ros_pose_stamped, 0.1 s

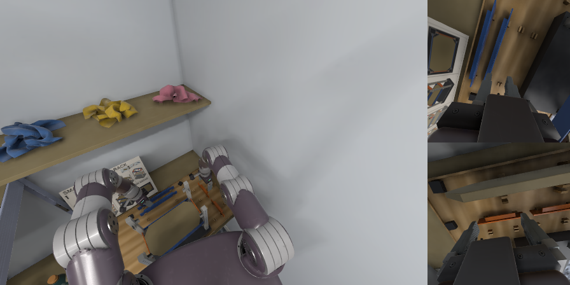R 537 -137 88, -1 3 -100, -94 -34 0, 94. L 502 228 129, 3 -20 -98, -87 -49 8, 31. Base. Camera 24 -25 988, 68 -23 -69, -32 -95 0
right_pose: {position: {x: 0.5370, y: -0.1367, z: 0.0885}, orientation: {x: -0.819, y: 0.573, z: 0.014, w: 0.009}}
right_gripper: {position: 0.0940}
left_pose: {position: {x: 0.5015, y: 0.2282, z: 0.1290}, orientation: {x: 0.861, y: -0.498, z: 0.063, w: 0.081}}
left_gripper: {position: 0.0311}
base: {forward: 0.0000, left: 0.0000, turn_left: 0.000}

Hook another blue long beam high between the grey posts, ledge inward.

right_pose: {position: {x: 0.5365, y: -0.1367, z: 0.0864}, orientation: {x: -0.819, y: 0.573, z: 0.013, w: 0.011}}
left_pose: {position: {x: 0.5301, y: 0.2032, z: 0.0960}, orientation: {x: 0.818, y: -0.560, z: 0.101, w: 0.076}}
